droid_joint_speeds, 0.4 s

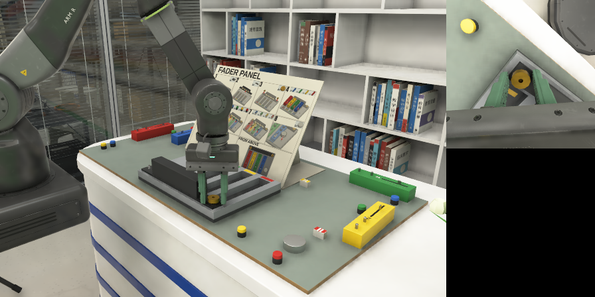R joints 30 48 102 0 30 107, 393 -269 58, 0 0 -100, -69 73 0, 34. Torso joints 449. Base. Camera -119 -880 465, 62 70 -34, 75 -67 -1

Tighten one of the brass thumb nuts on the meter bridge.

[0.00, 0.00, 0.00, 0.00, 0.01, -1.01, 1.00, 0.000, 0.000, 0.000, 0.000]
